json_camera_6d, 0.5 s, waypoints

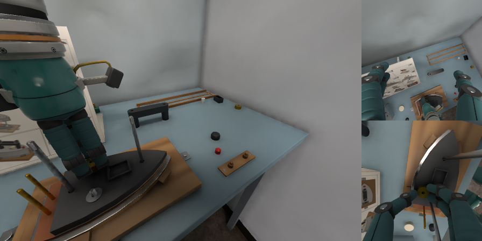R -151 60 199, 0 85 53, 72 37 -59, 18, tips 0 -17 145, 12 18 147, -12 17 147. L -241 -315 171, -1 46 89, 99 -12 8, 126, tips 0 75 145, 12 -74 147, -12 -74 147. Base. Head -8 32. Camera 226, 0 -85 -53
{"right": {"position": [-0.151, 0.060, 0.199], "rotation": [0.698, -0.376, 0.610, 0.717, 0.371, -0.590], "gripper": 0.018, "thumb": [0.000, -0.017, 0.145], "index": [0.012, 0.018, 0.147], "middle": [-0.012, 0.017, 0.147]}, "left": {"position": [-0.241, -0.315, 0.171], "rotation": [-0.139, -0.878, 0.457, 0.990, -0.117, 0.076], "gripper": 0.126, "thumb": [0.000, 0.075, 0.145], "index": [0.012, -0.074, 0.147], "middle": [-0.012, -0.074, 0.147]}, "base": [0.000, 0.000, 0.000], "head": [-0.140, 0.558]}

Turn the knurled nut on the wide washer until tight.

{"right": {"position": [-0.151, 0.062, 0.197], "rotation": [-0.310, -0.501, 0.808, 0.951, -0.162, 0.264], "gripper": 0.025, "thumb": [0.000, -0.021, 0.145], "index": [0.012, 0.021, 0.147], "middle": [-0.012, 0.021, 0.147]}, "left": {"position": [-0.241, -0.315, 0.171], "rotation": [-0.139, -0.878, 0.458, 0.990, -0.117, 0.076], "gripper": 0.126, "thumb": [0.000, 0.075, 0.145], "index": [0.012, -0.074, 0.147], "middle": [-0.012, -0.074, 0.147]}, "base": [0.000, 0.000, 0.000], "head": [-0.141, 0.556]}
